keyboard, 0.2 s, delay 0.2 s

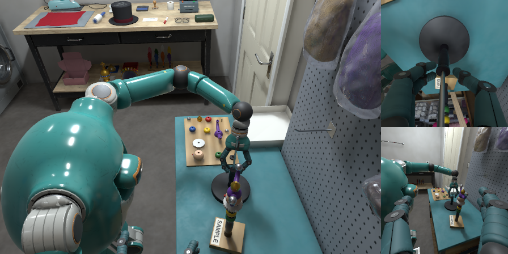R -72 523 254, 26 7 96, 96 -13 -25, 126, tips 0 -75 146, 12 74 147, -12 74 147. L 158 804 686, -7 95 -30, 97 0 -23, 31, tips 0 25 145, 12 -23 146, -12 -24 147. Base. Camera 934, -1 65 76, 100 1 0

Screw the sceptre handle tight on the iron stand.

L> a1 f1 s1 q21
